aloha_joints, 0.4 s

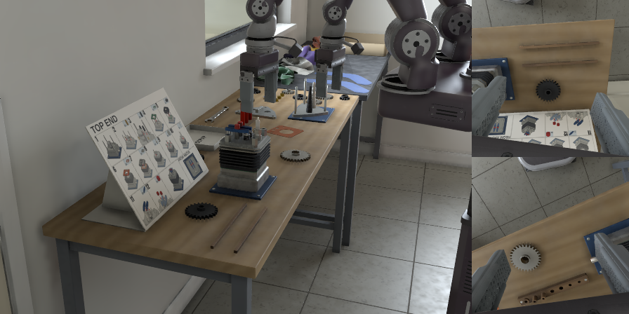R joints -29 25 10 120 0 24 29, 345 -26 286, 0 0 -100, 0 100 0, 94. L joints 29 21 6 119 0 34 -29, 353 353 333, 0 0 -100, 0 100 0, 94. Torso joints 915. Base. Camera -322 1453 694, 52 -77 -36, -83 -56 0
[0.503, 0.365, 0.108, 2.083, 0.001, 0.587, -0.504, 1.00, -0.512, 0.442, 0.175, 2.101, -0.001, 0.425, 0.513, 1.00, 0.915, 0.000, 0.000, 0.000]

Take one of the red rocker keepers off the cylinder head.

[0.503, 0.367, 0.107, 2.081, 0.001, 0.588, -0.504, 1.00, -0.511, 0.443, 0.176, 2.100, -0.001, 0.425, 0.512, 1.00, 0.915, 0.077, 0.003, 0.094]
